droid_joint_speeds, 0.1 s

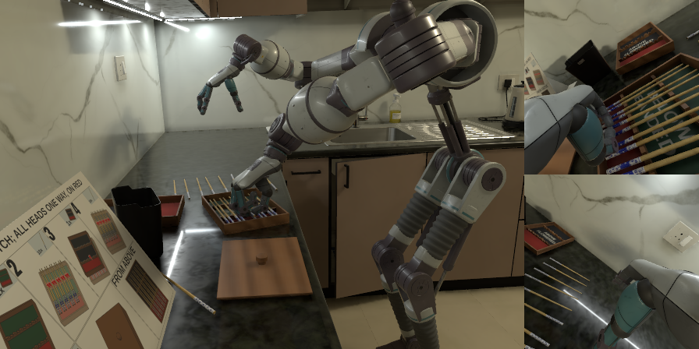R joints 74 65 -40 121 -124 82 -135, 677 -332 1065, 0 0 -100, 100 0 0, 119, tips 21 -14 152, 30 130 154, 6 130 154. L joints 115 52 -120 119 35 -72 101, 659 240 839, -2 7 -100, -96 -29 0, 0, tips 24 -47 133, 27 -68 135, 9 -55 81. Torso joints 471. Base. Camera 814 1361 1284, -16 -95 -28, -98 18 -4

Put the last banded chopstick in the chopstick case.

[0.00, -0.01, -0.01, -0.03, 0.00, -0.01, -0.02, 0.00, 0.000, 0.000, 0.000, 0.000, 0.000, 0.000, 0.000, 0.000, 0.000, -0.06, -0.04, 0.00, -0.04, -0.03, 0.01, 0.03, 1.00, 0.000, 0.000, 0.000, 0.000, 0.000, 0.000, 0.000, 0.000, 0.000, 0.000, 0.000, 0.000, 0.00]
